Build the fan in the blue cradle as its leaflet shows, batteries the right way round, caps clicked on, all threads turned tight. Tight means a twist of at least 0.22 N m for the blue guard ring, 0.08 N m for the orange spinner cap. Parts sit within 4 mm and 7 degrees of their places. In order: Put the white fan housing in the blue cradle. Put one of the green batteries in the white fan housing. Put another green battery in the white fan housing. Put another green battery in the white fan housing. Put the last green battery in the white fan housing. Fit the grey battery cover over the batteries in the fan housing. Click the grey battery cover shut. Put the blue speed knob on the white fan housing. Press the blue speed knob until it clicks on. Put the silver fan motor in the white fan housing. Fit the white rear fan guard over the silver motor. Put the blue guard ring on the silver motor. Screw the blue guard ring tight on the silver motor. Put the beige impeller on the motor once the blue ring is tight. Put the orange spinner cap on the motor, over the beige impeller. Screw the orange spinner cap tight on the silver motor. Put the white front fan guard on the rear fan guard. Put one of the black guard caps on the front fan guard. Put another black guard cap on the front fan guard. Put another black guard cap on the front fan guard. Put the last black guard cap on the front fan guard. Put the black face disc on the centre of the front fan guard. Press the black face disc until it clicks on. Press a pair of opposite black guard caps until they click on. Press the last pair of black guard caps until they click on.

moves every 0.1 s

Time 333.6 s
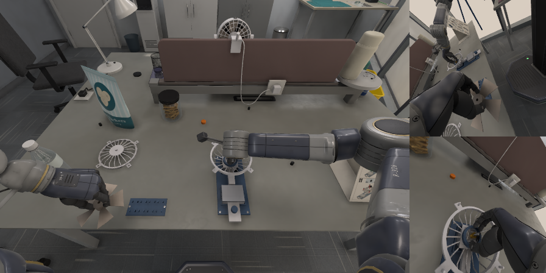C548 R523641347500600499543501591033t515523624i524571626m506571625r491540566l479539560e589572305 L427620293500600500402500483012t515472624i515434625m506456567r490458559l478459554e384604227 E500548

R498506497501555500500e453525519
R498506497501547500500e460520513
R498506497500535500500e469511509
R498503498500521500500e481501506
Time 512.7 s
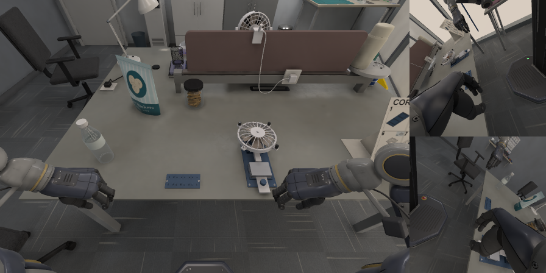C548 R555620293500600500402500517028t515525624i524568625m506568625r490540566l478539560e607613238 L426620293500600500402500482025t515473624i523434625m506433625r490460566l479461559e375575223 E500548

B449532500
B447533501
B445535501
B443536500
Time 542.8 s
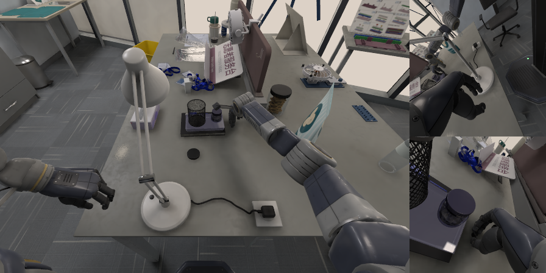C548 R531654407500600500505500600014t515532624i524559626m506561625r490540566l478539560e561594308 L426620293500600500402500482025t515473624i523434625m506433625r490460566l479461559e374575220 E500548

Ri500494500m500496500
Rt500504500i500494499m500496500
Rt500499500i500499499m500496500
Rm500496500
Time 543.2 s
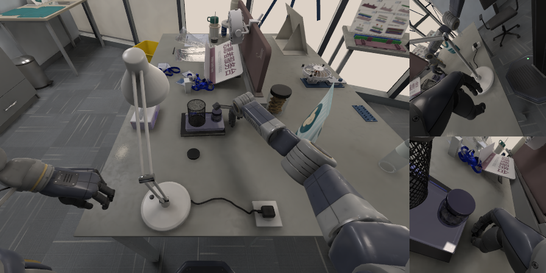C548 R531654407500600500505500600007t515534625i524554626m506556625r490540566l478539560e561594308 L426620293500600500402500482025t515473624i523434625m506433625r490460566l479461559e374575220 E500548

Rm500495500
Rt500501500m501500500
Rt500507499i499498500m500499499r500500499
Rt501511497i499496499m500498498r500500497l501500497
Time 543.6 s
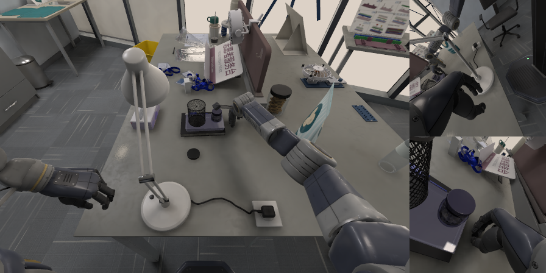C548 R531654407500600500505500600006t515534624i524555625m507555625r490540566l478539560e561594309 L426620293500600500402500482025t515473624i523434625m506433625r490460566l479461559e374575221 E500548

Rt501513496i499495498m499496497
R501493498t501510497i499494498m499495498r500500497
R501482497t500510497i499493498m499494498r500500497l501500497
R503470492t500508498i499494499m500495499r500500497e518493500
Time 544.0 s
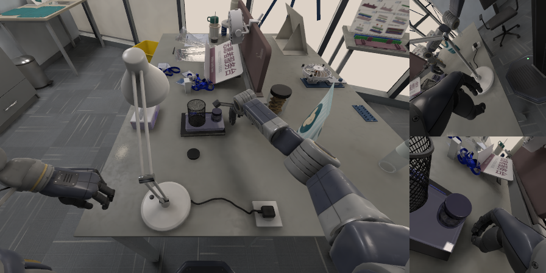C548 R531649407500600500505500600003t515536624i524554625m506554625r490540562l479539556e562593308 L426620293500600500402500482025t515473624i523434625m506433625r490460566l479461559e374575220 E500548

R504461485t500506498i499496498m500497498r500500497
R506459476500498500500t501508498i499496498m500497498r500500497l500500498
R508462469499496500500t501509497m500496498l500500498
R509469461499491500500t501511497i499495498r500501497
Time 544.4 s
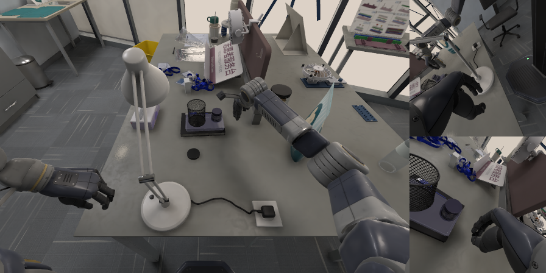C548 R534633396500600501501499600004t515535624i524554625m506554625r491540559l479539553e576593305 L426620293500600500402500482025t515473624i523434625m506433625r490460566l479461559e374575220 E500548

R510477454499484500500m500495498l500501498e538509477
R511483450499481500500e538510472
R511486448499480501500r499501499e534511470
R511486447499479501500l500501499e530510469
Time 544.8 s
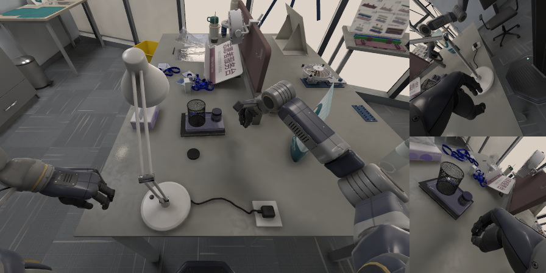C548 R538625375500600501473499596003t515536624i524554625m506554625r490541557l479540552e592597293 L426620293500600500402500482025t515473624i523434625m506433625r490460566l479461559e374575221 E500548

R511486447499479500500
R511487448499479500500r500501499
R511489448499478500500
R511492447498478500500e518507468
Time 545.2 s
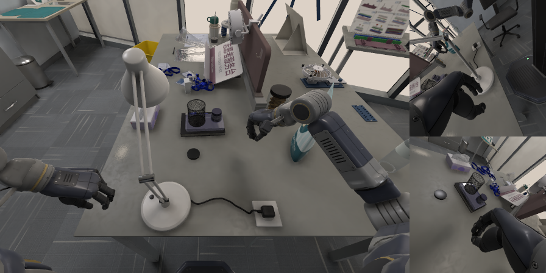C548 R543620352500600501444499583003t515536624i524554625m506554625r490542556l478541551e602602279 L426620293500600500402500482025t515473624i523434625m506433625r490460566l479461559e374575221 E500548

R511495446498479500500e516507466
R511498446499479500500e512510464
R511500446499478501500e509511463
R511501446499478501500e506510463
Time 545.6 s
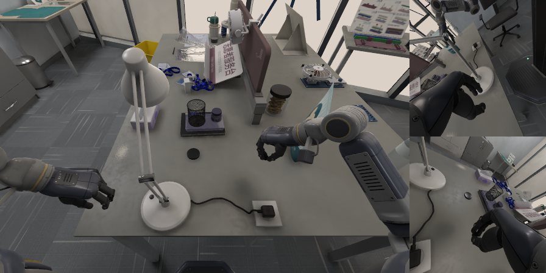C548 R548619329500600501421500562003t515536624i524554625m506554625r490542556l478541551e608606263 L426620293500600500402500482025t515473624i523434625m506433625r490460566l479461559e374575221 E500548

R511500446499478500500e503510464
R511500446499478500500e501508464
R511500446499478500500e500507464
R510500450499480500500e498506468
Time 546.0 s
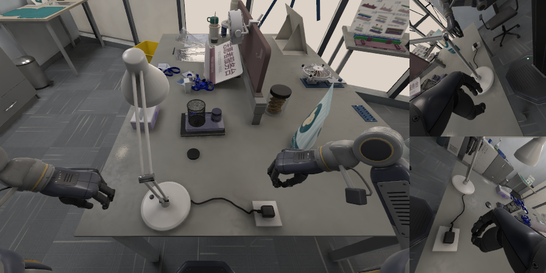C548 R553620306500600501406500534003t515536624i524554625m506554625r490542556l478541551e608611246 L426620294500600500402500482025t515473624i523434625m506433625r490460566l479461559e374575221 E500548

R508500458499483500500e497505474
R506500468499487500500e497503481
R504500478499491501500e498502487
R503500487499495501500
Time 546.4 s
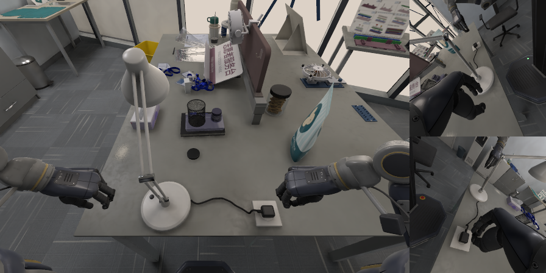C548 R555619294500600501402499518003t515536624i524554625m506554625r490542556l478541551e607612237 L426620294500600500402500482025t515473624i523434625m506433625r490460566l479461559e374575221 E500548

R502500495499498500500
hold
R500500499
hold
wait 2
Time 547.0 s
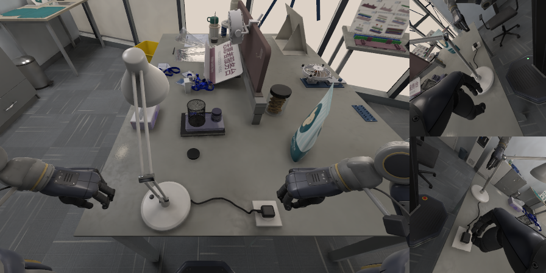C548 R555620294500600500401500517003t515536624i524554625m506554625r490542556l478541551e607612236 L426620294500600500402500482025t515473624i523434625m506433625r490460566l479461559e374575221 E500548

B498498500
B491493500
B481485500
B471477500
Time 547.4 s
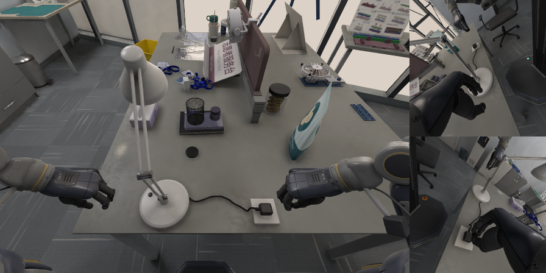C548 R556620293500600499401500517003t515536624i524554625m506554625r490542556l478541551e608612234 L427620293501600499402500482025t515473624i523434625m506433625r490460566l479461559e375575219 E500548

B463471500
B456466500
Rt502510496r500501500l500501500 B452463500
B451461500
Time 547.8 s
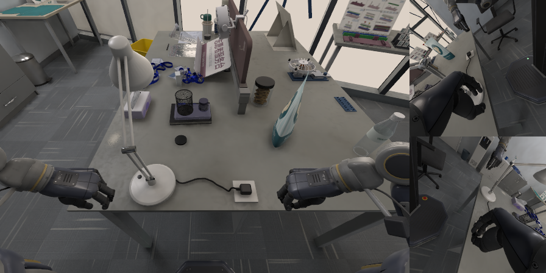C548 R555620293500600500401500517003t515536624i524554625m506554625r490542556l478541551e607612236 L426620293500600500402500482025t515473624i523434625m506433625r490460566l479461559e374575221 E500548

B452462500
B454464500
Rt501508498m500496498 B459467500
Rt501507499i498496499 B465472500
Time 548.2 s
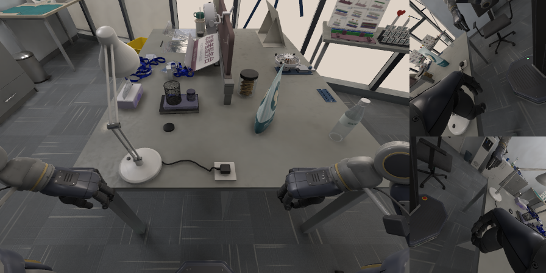C548 R555620294500600500401500517003t516536624i524554625m506554625r490543556l478542551e606612237 L426620294500600500402500482025t515473624i523434625m506433625r490460566l479461559e373575222 E500548

B473479500
Rm499497499 B482486500
hold
B501495500
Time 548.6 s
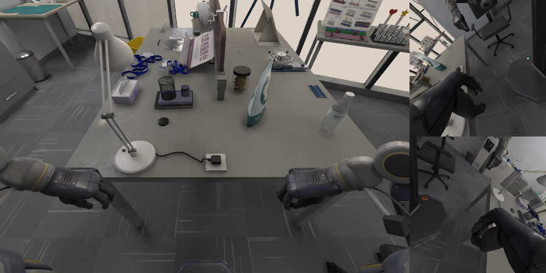C548 R555620294500600500401500517004t516535625i523555625m506554625r490543556l478542551e606612237 L426620294500600500402500482025t515473624i523434625m506433625r490460566l479461559e373575223 E500548

B508489499
B512479500
B517469500
B521461500
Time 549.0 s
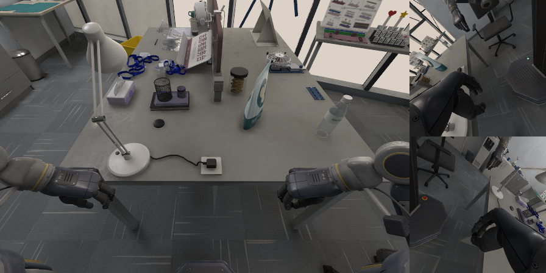C548 R556619294500600500401500517004t516535625i523555625m506554625r490543556l478542551e608612236 L427620294501600500402501482025t515473624i523434625m506433625r490460566l479461559e375575222 E500548

B525455500
B528450500
Rt500507497 B530445500
B532443500
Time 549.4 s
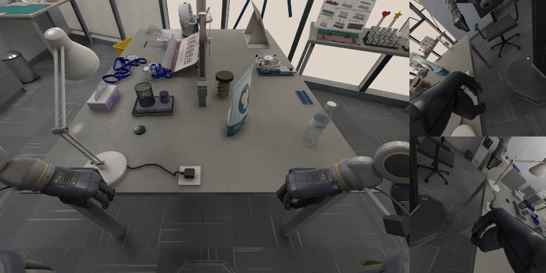C548 R555619294500600500401500517004t516535624i523555625m506554625r490543556l478542551e607612236 L426620294500600500402500482025t515473624i523434625m506433625r490460566l479461559e374575221 E500548

B533442500
B532442500
B531444500
B529448500
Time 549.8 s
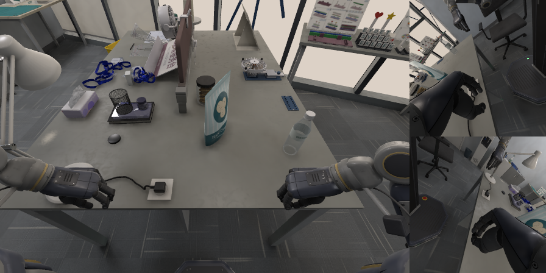C548 R555620294500600500401500517004t515535624i523555625m506554625r490543556l478542551e606612236 L426620294500600500402500482025t515473624i523434625m506433625r490460566l479461559e373575221 E500548

B526453500
B523459500
B519466500
Rt499507498 B514474500
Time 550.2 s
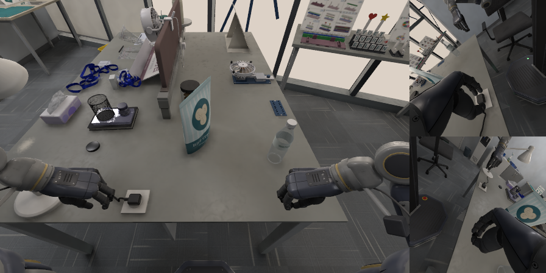C548 R555620293500600500401500517004t515535624i523555625m506554625r490543556l478542551e607612237 L426620293500600500402500482025t515473624i523434625m506433625r490460566l479461559e375575222 E500548

B509483500
B505492500
hold
hold
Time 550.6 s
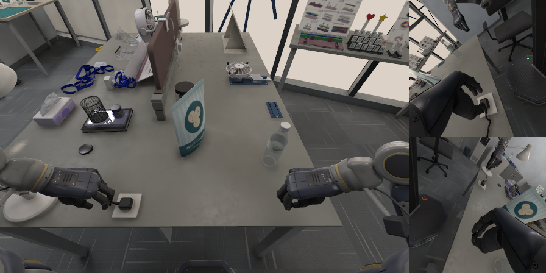C548 R555620293500600500401500517004t514535624i523554625m506554625r490543556l478542551e606612236 L426620293500600500402500482025t515473624i523434625m506433625r490460566l479461559e373575221 E500548

hold
hold
hold
L489501514500486500500t500507500i500492500m500493500
